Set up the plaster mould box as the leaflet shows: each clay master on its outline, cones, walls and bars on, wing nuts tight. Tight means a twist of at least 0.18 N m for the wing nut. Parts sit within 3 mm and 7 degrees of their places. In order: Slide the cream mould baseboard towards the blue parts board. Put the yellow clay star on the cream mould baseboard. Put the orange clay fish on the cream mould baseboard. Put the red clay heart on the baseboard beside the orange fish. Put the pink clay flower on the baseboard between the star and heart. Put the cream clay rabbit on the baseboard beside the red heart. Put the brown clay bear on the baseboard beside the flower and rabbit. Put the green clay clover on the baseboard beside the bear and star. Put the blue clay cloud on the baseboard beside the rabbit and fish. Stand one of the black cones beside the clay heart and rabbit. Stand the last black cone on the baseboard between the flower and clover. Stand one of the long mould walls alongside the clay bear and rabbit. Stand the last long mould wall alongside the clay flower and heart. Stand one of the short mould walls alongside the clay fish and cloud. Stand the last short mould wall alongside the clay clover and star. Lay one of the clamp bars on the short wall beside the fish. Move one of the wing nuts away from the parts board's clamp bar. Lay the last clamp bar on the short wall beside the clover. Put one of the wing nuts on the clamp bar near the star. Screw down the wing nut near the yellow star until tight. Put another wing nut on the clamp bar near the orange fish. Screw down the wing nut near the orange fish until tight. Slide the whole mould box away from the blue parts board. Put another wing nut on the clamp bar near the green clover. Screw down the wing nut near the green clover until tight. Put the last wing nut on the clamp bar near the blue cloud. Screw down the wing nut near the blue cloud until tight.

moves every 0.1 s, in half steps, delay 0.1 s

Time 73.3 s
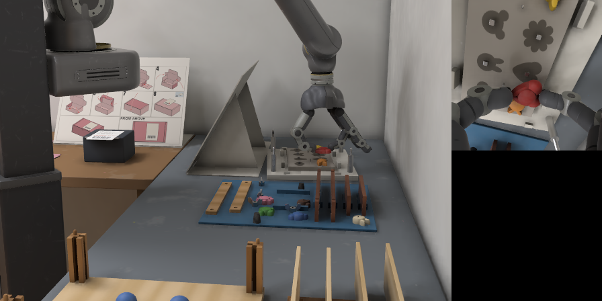C513 R563598669504600499599497510031t500471658i530613667m500525660r470612667e499457639

R493512521502530496500
R499504508501514498500
hold
hold
hold
R503502499502500505500
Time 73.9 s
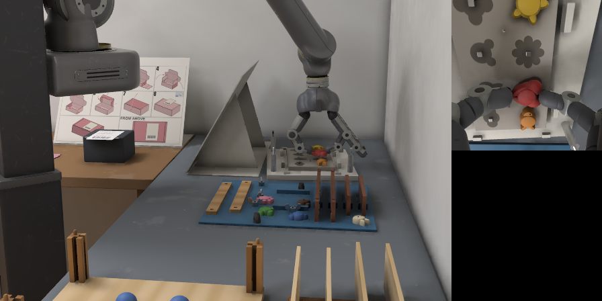C513 R562600672505600499599495489031t500471658i530613667m500525660r470612667e496459646

R503506497502500510500
R504508495
R503508499499500502500
R497508501
R500506500
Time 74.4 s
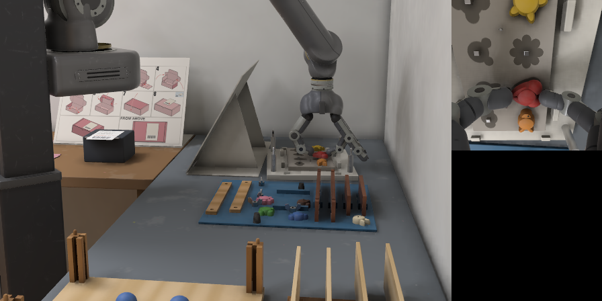C513 R563601672500600500599499489031t500471658i530613667m500525660r470612667e499462644

R501504498
hold
hold
hold
Ri500502498m500498499r500503498
Rt500500499i500501500m500499500r500501500
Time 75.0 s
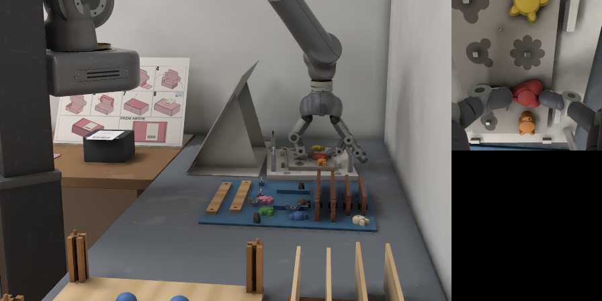C513 R563603672500600499599499489031t500471658i530613667m500525660r470612667e499463644

Rt500498500m500502500
Rt500497500i500502499m500503500
Rt500498500i500502499m500504500r500500501
Rt500499500i500507495m500502500r500506495
Ri500508493r500509493
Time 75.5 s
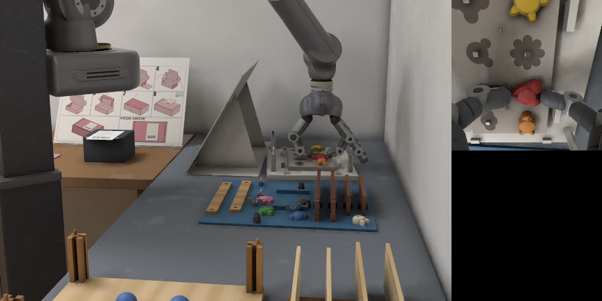C513 R563602672501600499599499489036t500469658i530614666m500528660r470613667e499463644

Ri500506495r500506495
Ri500508493r500505496
Ri500509492r500506495
Rr500505495
R500492500t500501500i500505496r500504496
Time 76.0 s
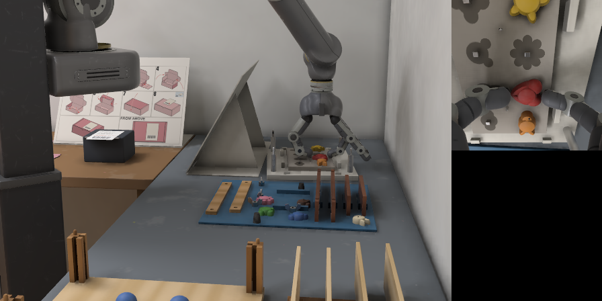C513 R563602672501600499599499489037t500468658i530621660m500529660r470622660e499463644

R500476500i500504496r500503497
R494462489500514500500i500502498r500503497
R484452471502538501500r500503497
R473460452501562503500r500503497
R462480432501586503500r500503497
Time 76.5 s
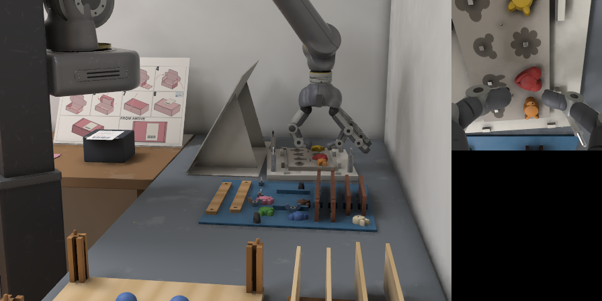C513 R560594668501600500595500469036t500469658i530625657m500529660r470620661e494453643

R457498423499598502500r500503497
R456506420499602502500
R456512418498602504500r500503497
R456514418498602504500r500503497
R456512418498602504500r500503497
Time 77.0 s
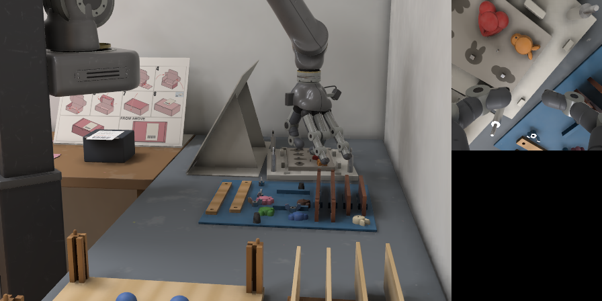C513 R548594646498600501529501404036t500469658i530625657m500529660r470617663e489446642

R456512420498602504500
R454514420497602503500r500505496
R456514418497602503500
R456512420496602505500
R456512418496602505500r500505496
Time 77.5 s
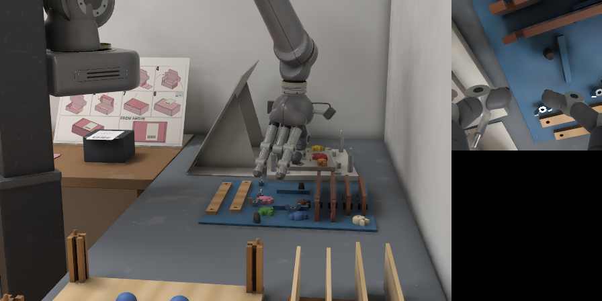C513 R536598623497600502434499425036t500469658i530625657m500529660r470619662e489445642

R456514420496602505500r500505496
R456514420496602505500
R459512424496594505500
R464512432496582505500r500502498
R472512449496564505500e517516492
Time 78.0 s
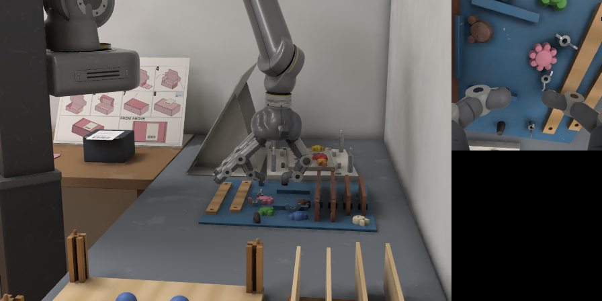C513 R524601601495600503401494511036t500469658i530625657m500529660r470623659e494450641

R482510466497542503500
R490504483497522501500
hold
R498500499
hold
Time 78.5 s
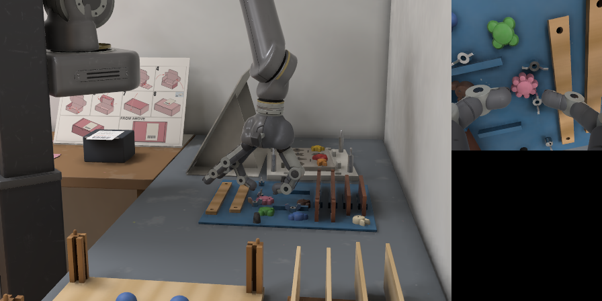C513 R520603595494600502408493539036t500469658i530625657m500529660r470623659e495451640

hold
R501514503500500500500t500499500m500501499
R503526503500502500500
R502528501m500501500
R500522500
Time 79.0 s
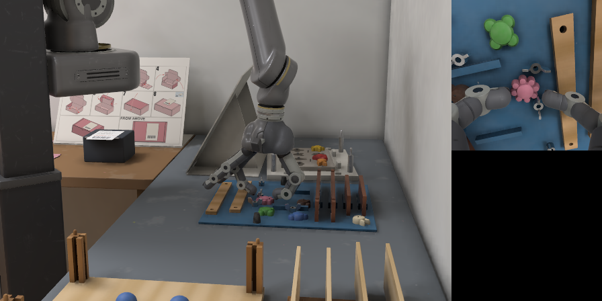C513 R520607595493600502408493540037t500469658i530625657m500529660r470623659e497454640

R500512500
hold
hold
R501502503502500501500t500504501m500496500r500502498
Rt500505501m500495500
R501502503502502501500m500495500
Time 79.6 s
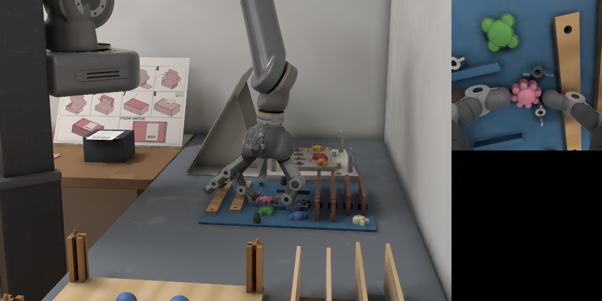C513 R521609595494600503408493540035t500470657i530625657m500528660r470622659e498456639

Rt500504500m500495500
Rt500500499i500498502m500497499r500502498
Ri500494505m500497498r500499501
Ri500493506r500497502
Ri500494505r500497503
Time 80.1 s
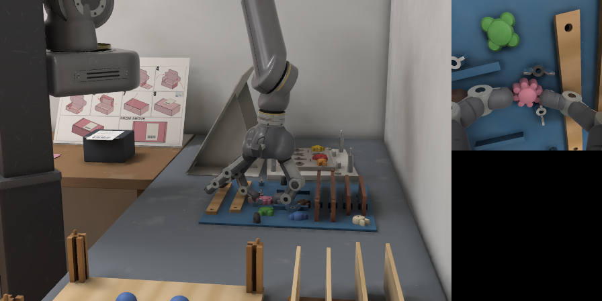C513 R521609596494600503409493541031t500471657i530621660m500526660r470621661e499456639

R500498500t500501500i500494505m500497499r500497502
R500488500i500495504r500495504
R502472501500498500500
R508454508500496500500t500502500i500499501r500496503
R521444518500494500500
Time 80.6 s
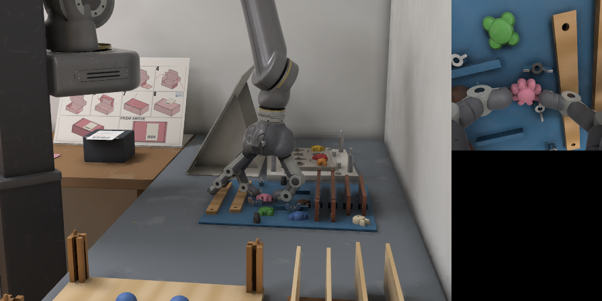C513 R521604596493600503408493539031t500471657i530614666m500525660r470615665e495452640

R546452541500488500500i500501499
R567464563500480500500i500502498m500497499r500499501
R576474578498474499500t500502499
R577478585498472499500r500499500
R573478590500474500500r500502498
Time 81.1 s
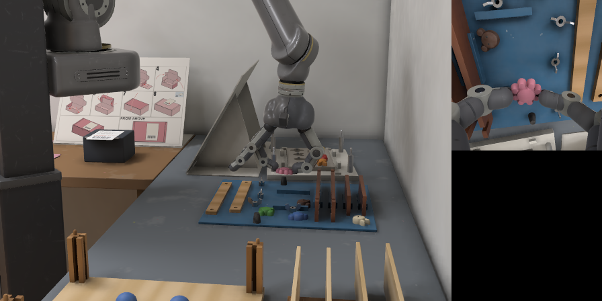C513 R537593611493600502403493523030t500471658i530612667m500525660r470613667e488451649

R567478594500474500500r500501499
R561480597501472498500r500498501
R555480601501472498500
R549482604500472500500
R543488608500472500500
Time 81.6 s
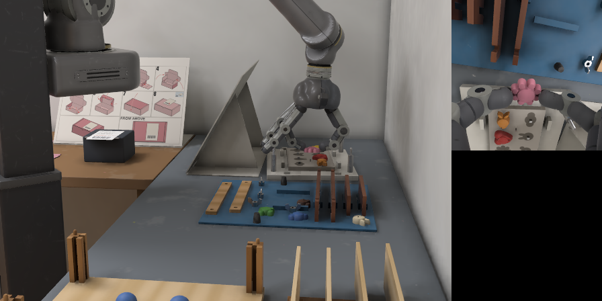C513 R553588635493600500400493499030t500471658i530612668m500525660r470611667e485455656

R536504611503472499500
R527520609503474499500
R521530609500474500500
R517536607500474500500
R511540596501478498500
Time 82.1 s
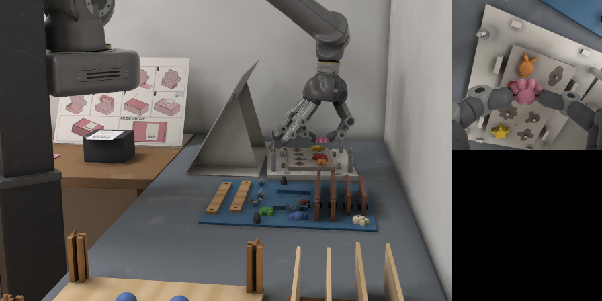C513 R562591669492600497405492471030t500471658i530612668m500525660r470610668e485471664

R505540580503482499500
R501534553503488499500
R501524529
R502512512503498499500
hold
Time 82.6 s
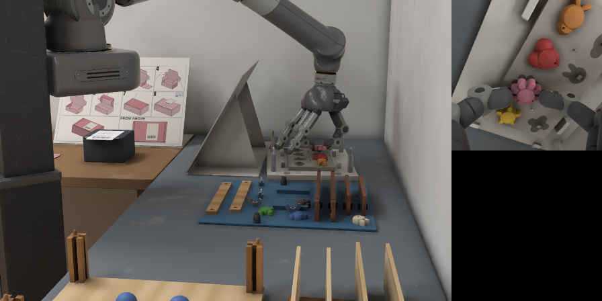C513 R564600685493600496409492460030t500471658i530612668m500525660r470610668e486481667

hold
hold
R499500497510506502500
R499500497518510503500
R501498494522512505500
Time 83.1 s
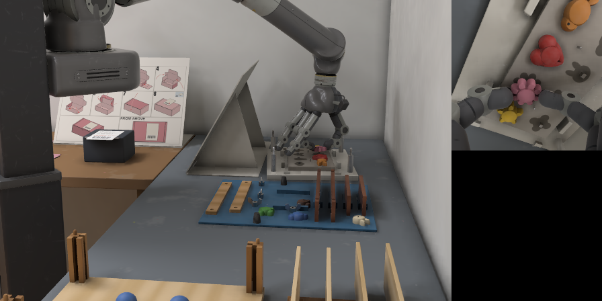C513 R563600685492600502408493461030t500471658i530612668m500525660r470610668e488479665

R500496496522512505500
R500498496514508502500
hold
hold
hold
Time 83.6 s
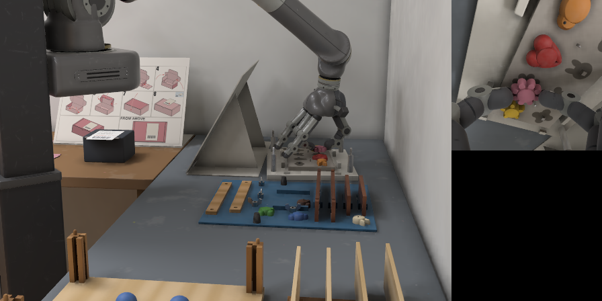C513 R563600685491598515406496467030t500471658i530612668m500525660r470610668e490475661

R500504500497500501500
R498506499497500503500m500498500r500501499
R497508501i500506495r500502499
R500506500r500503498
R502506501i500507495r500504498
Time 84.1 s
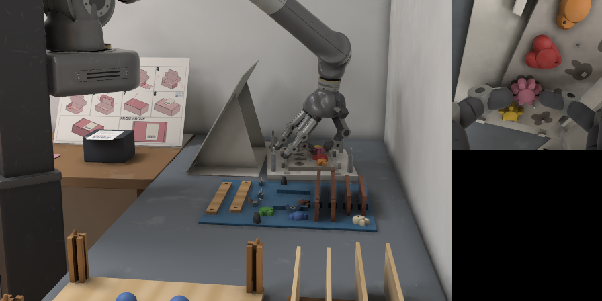C513 R563601685489598514406494467030t500471658i530612667m500525660r470611667e491477661

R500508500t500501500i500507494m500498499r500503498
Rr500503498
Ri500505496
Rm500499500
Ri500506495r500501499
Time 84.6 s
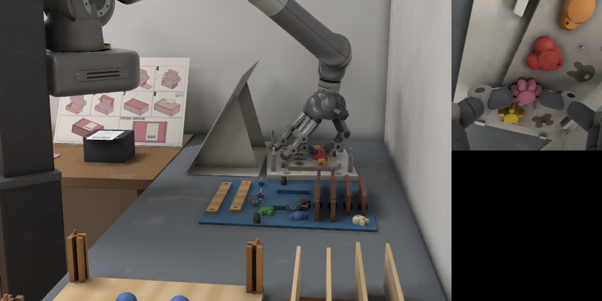C513 R563602685489598514406494467030t500471658i530615665m500525660r470616664e491477661

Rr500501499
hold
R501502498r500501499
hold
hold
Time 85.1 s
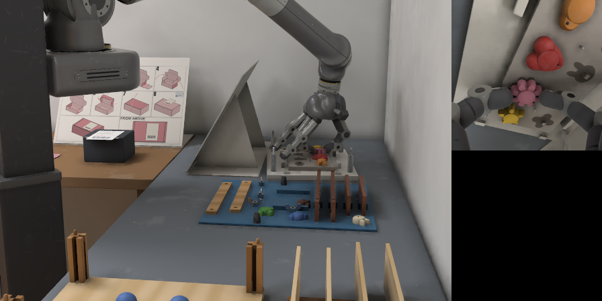C513 R563602685489598514406494467030t500471658i530617664m500525660r470617663e491478661

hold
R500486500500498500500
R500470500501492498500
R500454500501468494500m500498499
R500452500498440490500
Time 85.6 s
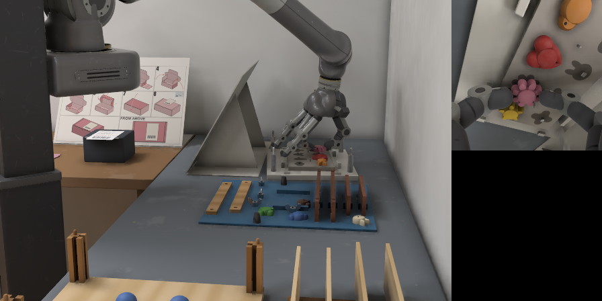C513 R563599685489598514407495465030t500471658i530617664m500525661r470617663e490475661

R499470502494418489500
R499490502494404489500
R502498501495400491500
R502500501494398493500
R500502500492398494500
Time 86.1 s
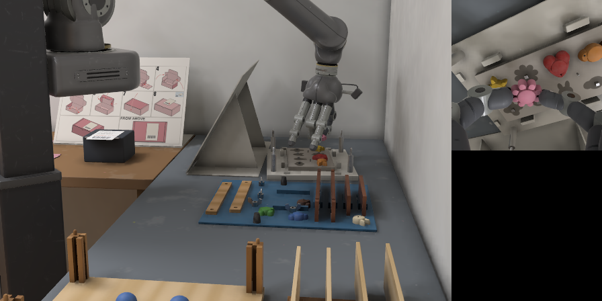C513 R564593684493600502469499405030t500471658i530617664m500525660r470617663e489469659

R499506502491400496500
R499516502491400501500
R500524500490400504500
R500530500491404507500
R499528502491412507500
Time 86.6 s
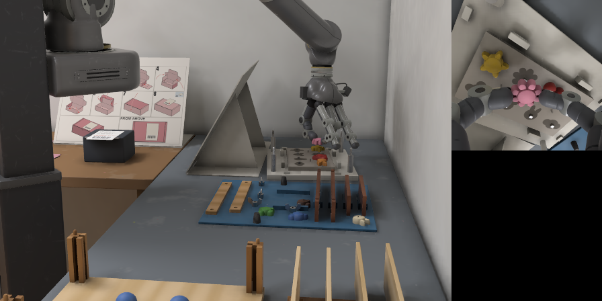C513 R564597684498599488562492422030t500471658i530617664m500525660r470617663e491472659

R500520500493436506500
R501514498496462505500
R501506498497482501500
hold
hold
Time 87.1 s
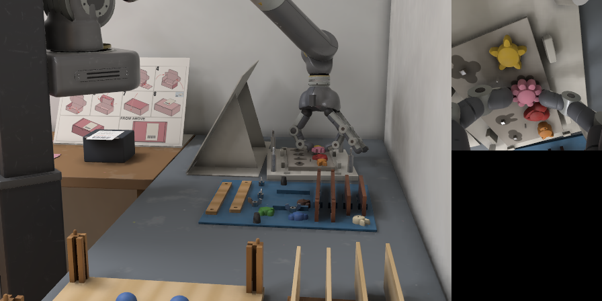C513 R564601684501599483590492457030t500471658i530617664m500525660r470617663e492475659

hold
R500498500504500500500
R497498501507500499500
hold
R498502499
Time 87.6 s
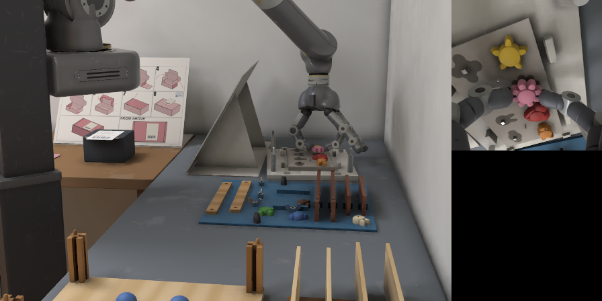C513 R563601684501599486589492456030t500471658i530617664m500525660r470617663e492473658

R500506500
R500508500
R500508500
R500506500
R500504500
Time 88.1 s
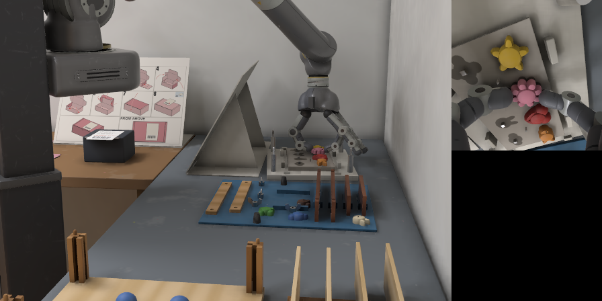C513 R564602684501599486589493456030t500471658i530617664m500525660r470617663e493474658

hold
hold
hold
Ri500502498m500499500
Rt500499500i500501500m500499500
Rt500498500i500501500m500502500
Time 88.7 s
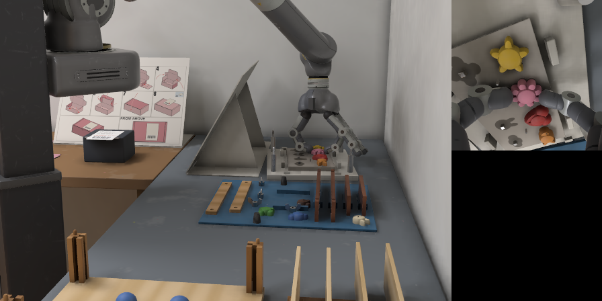C513 R564603684501599486589493456030t500471658i530616664m500525660r470617663e493474658

Rt500497500m500503500
Ri500502498m500505500r500502499
Ri500504497m500503500r500504497
Ri500506495r500505496
Ri500508493r500504496
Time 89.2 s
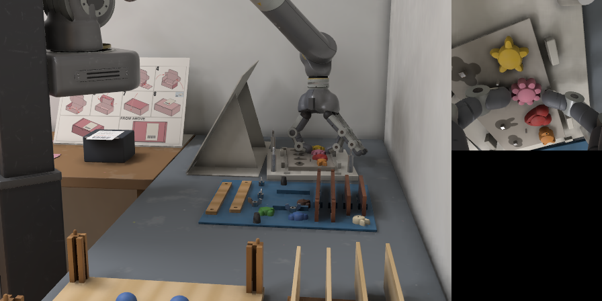C513 R564603684501599486589493456037t500469658i530617664m500529661r470620661e493474658

Ri500505496r500504497
Ri500504496
hold
hold
R500486500
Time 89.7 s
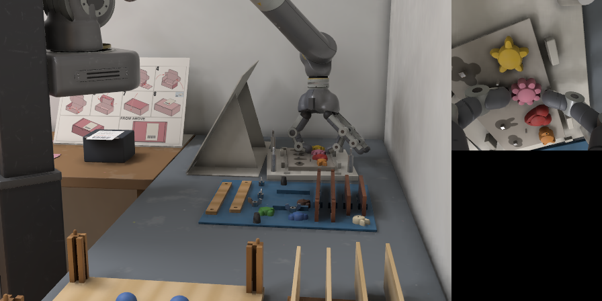C513 R564603684501599486589493456038t500468658i530624657m500529661r470625657e493474658

R500470496500502500500
R500456474501512498500
R500452448502524496500
R503466416503540497500
R504486393504552495500
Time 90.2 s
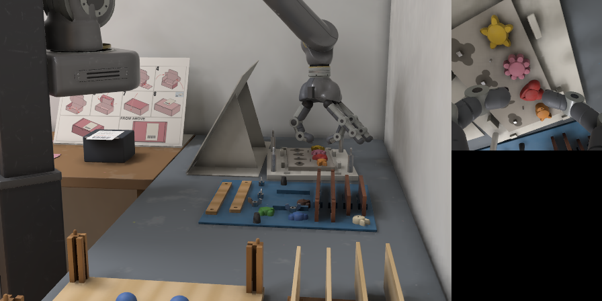C513 R564593677502599487583491444038t500468658i530624657m500529661r470624657e491465656

R504498382504556495500
R503500380504556495500
R501502379504558495500
R503502380504558495500
R503502380504556495500
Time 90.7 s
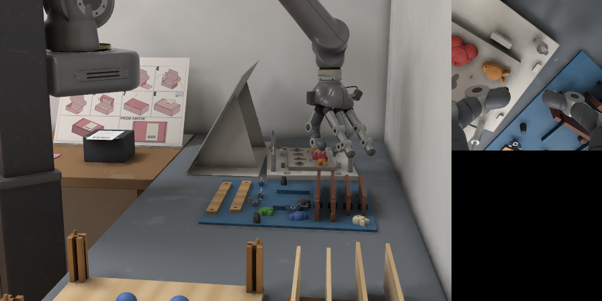C513 R565593640500600492535492407038t500468658i530624657m500529661r470624657e495454642

R503500380504556495500
R502502382503558497500e523488447
R504502382503558497500
R502502382503556497500
R503502380503556497500
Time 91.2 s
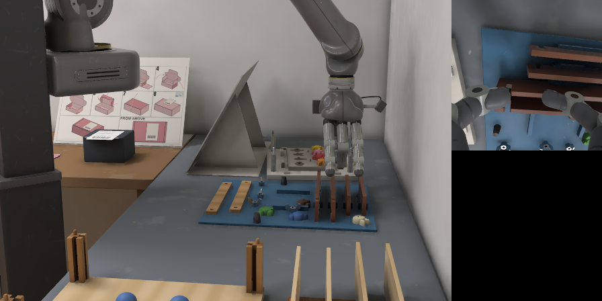C513 R565593607500600496480496402038t500468658i530624657m500529661r470624657e501451627

R503502380503556497500
R502502382503556499500
R502502382503558499500
R504504384503556499500
R502516399504548500500
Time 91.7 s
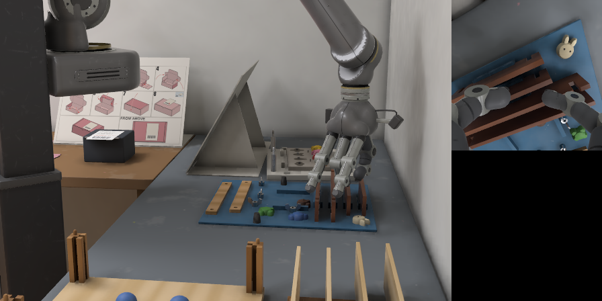C513 R566594574500600499431499428038t500468658i530624657m500529661r470624657e508455612

R502528418503538499500
R501534451500524500500
R500528478500510500500
R501514494
hold
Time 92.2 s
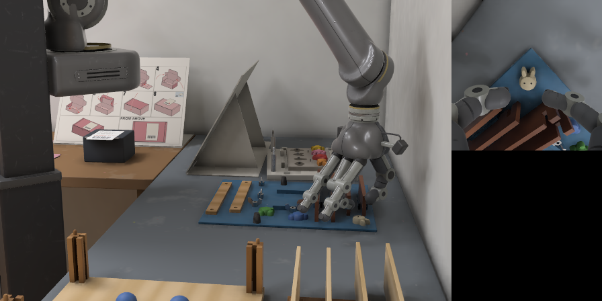C513 R567601561500600501418500443038t500468658i530624657m500529661r470624657e513462605

hold
R499500502
R499502502t500505500m500496499
R498510499t500502500i500499501m500497499r500499501
R496518498498498499500t500502500i500495505m500496499r500496503
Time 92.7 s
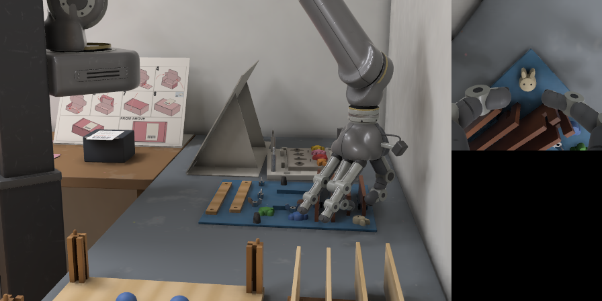C513 R566602561500600501418500443033t500470658i530624657m500527660r470624657e513462605

R498528499t500499500i500501500m500499500r500500499
R497534501t500501499i500497502m500498499r500499501
R498530499t500502500i500502498m500499500r500503497
R500518500t500501500i500501499m500498500r500501500
R500508500t500501500i500502499m500497500r500497503
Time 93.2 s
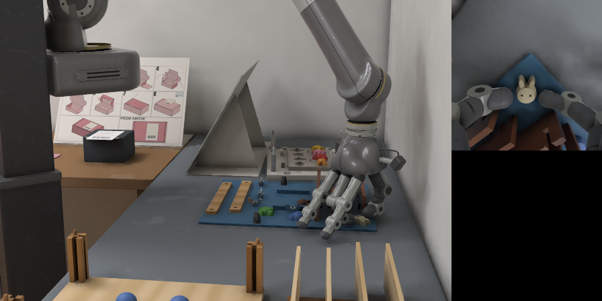C513 R566609561500600500418500442030t500471657i530620661m500525659r470623659e515467604

Ri500504496m500499500r500502498
Rt500502500i500501499m500498500r500499501
Ri500497503r500498502
R500502500500498500500i500492506r500497503
R500498500i500494505m500498500r500497503
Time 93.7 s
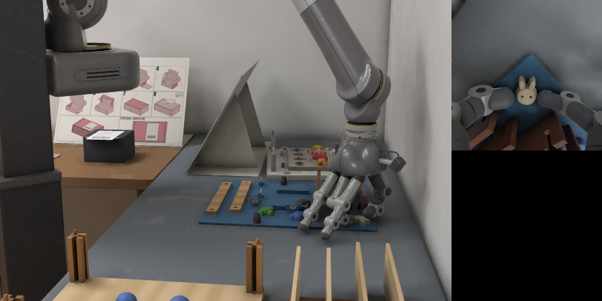C513 R566609561501600500419500442027t500472657i530619662m500523659r470620661e515467604

R499492497499498502500t500502500i500496503
Ri500495503m500498500r500498501
Rt500502500i500497502r500499501
Rt500504500i500510492m500496501r500507493
Rt500505500
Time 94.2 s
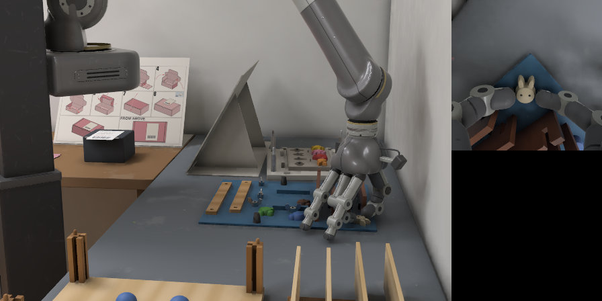C513 R566608561500600500419500441023t500474657i530613666m500521659r470618663e514467604

Ri500510492m500496501
Rt500499500i500503497m500499500
R500500500t500500499i500498501m500497498r500502498
R500500500502500501500i500496504r500501500
Rt500503499i500492506m500497498r500499500
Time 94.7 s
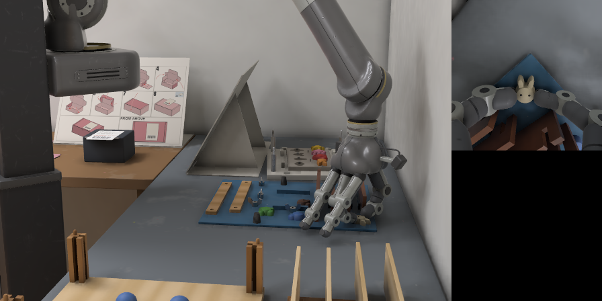C513 R566608561500600500419500441019t500476658i530622659m500518660r470618663e514467604

Ri500492506m500497499r500499500
Ri500493505r500496503
Ri500495504r500494505
R500496500i500496503
R500482500
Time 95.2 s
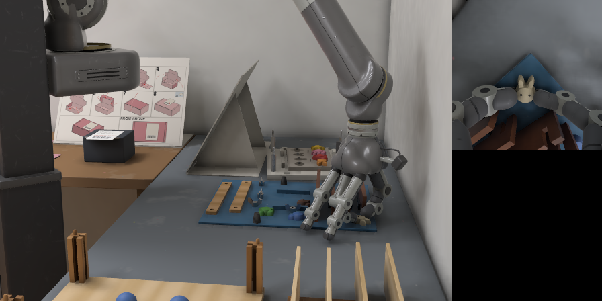C513 R566608561499600500419500441018t500477658i530612667m500518660r470613666e514466604

R498464504500498500500r500499500
R498444514500496500500
R493438536500492500500
R488450573500484500500r500499500
R482466603499476502500
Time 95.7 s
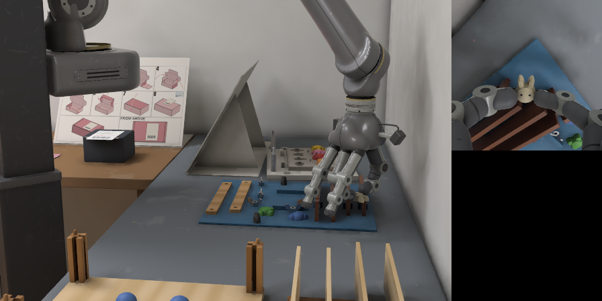C513 R565596567500600500422500437018t500477658i530611667m500518660r470612667e510458607

R482482620499472502500
R480492624500472500500
R479498621500472500500
R479498621500474500500
R480498624500474500500
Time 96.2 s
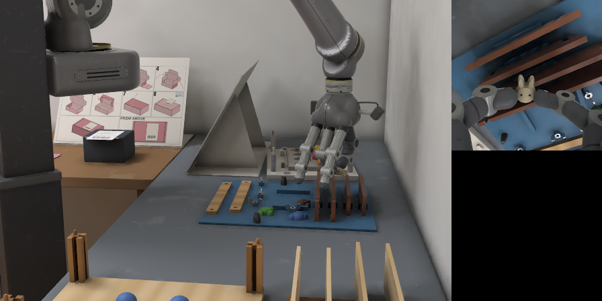C513 R559592603500600500443500418018t500477658i530611667m500518660r470610667e499448628

R480500624500472500500
R481500622501472503500
R481500622502472501500
R481500622500472500500
R479500621500472500500
